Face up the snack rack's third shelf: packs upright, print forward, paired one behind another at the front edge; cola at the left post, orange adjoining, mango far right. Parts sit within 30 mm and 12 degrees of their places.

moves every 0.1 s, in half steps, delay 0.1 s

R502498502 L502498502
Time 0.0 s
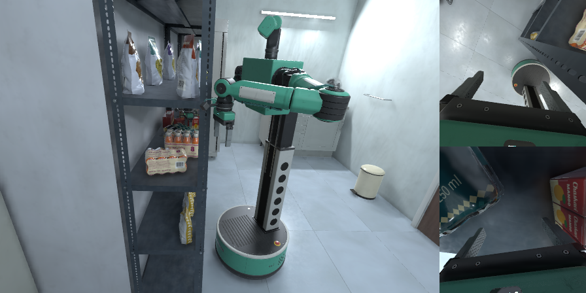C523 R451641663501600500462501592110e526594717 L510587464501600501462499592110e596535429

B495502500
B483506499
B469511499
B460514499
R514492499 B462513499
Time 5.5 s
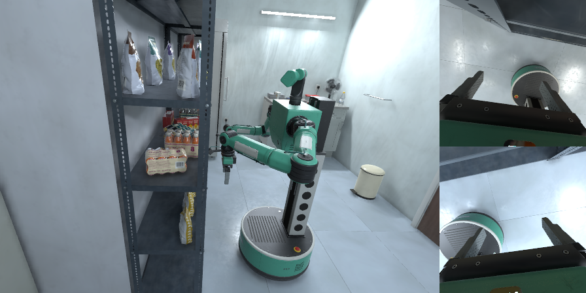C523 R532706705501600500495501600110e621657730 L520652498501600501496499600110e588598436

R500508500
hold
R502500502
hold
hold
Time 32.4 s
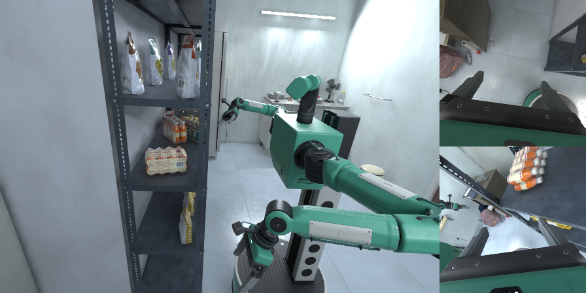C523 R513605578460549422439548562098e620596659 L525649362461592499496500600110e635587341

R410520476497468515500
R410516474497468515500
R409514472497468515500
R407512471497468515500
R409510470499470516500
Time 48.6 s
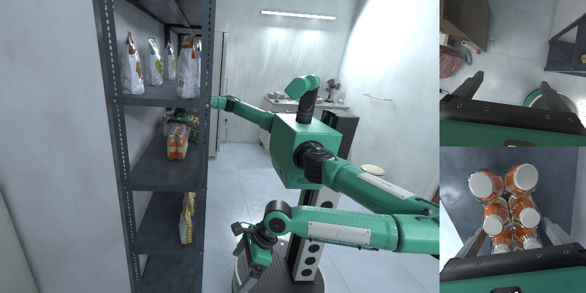C523 R446623574488599495401488495110e527580629 L524649362461592499496500600110e636587341

R508478511489494537500
R513478516489494537500
R524474528491492536500e571514556
R532474543494492536500e584510558
R548474562500492533500
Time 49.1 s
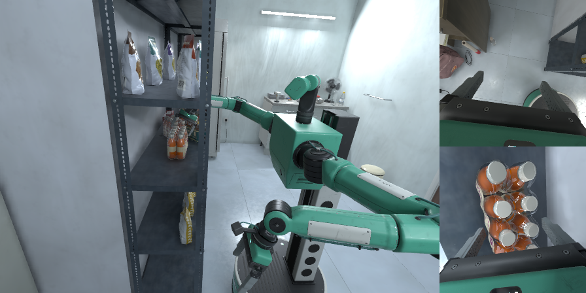C523 R449617578456589484411455492110e542583643 L524649362461592499496500600110e636587341

R561476576506490529500
R564480584510490521500
R567486587514490510500
R568492589517490503500
R568496591518490499500
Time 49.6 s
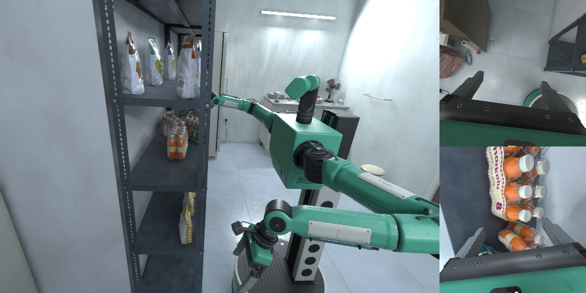C523 R466612600441579486423439479110e571589657 L524649362461592499496500600110e635587341

R564498594519490494500
R557500599522488490500
R538502605524484487500
R514502605524480487500
R485502594521482490500
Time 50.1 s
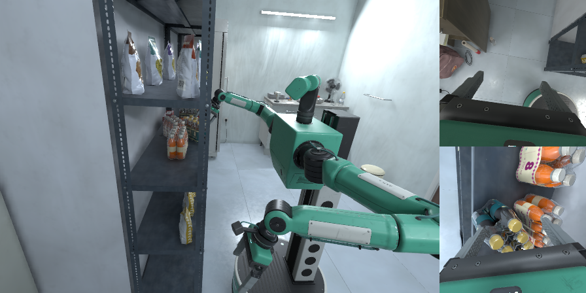C523 R480613627448585495424451458110e591593661 L524649362461592499496500600110e635587341

R467500573515484495500
R475498541510490498500
hold
R502496500
hold
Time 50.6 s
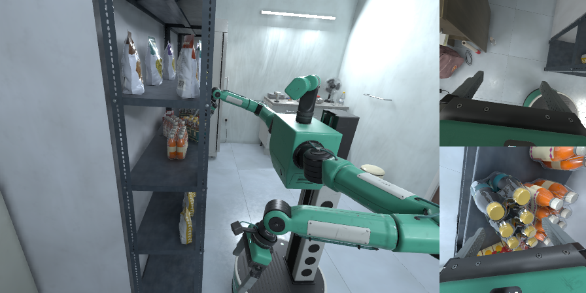C523 R475613640451587498427458446110e588593660 L524649362461592499496500600110e635587341

hold
hold
R500500498
hold
R502498498
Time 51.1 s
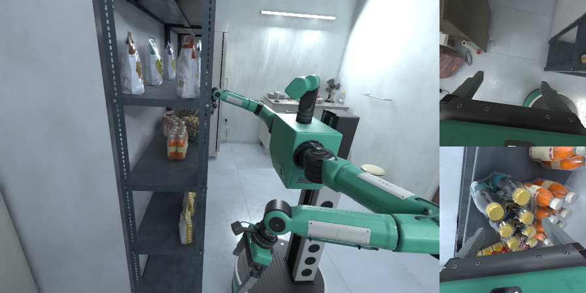C523 R475613640451587499427458446110e588593660 L524649362461592499496500600110e635587341

hold
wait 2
R477514517499494494500
R455530529497488486500
R454536527501486475500e428484485
R467530518506488468500e423478482
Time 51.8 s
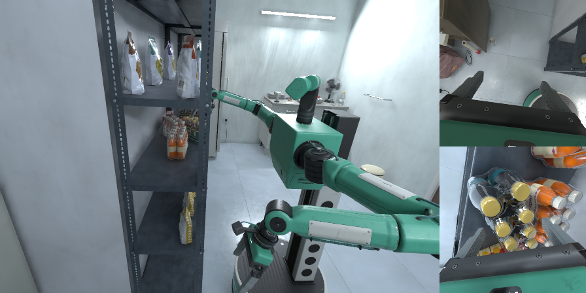C523 R470616643456590496427461443110e582592660 L525649362461592499496500600110e635587341

R481518508508490466500
R494512501508490466500
R501512496508488466500
R507516493506490468500
R507526495505494475500
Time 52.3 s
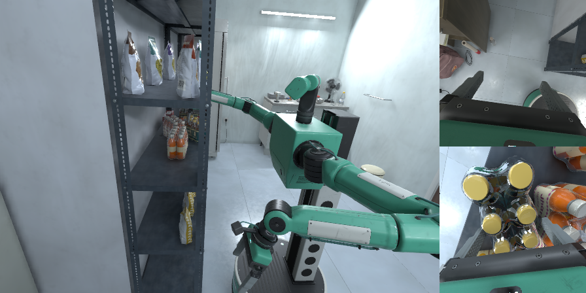C523 R464622645487599498426488433110e562587654 L524649362461592499496500600110e635587341

R508532499503498485500
R506530499501500494500
R504524501
R502514500
hold
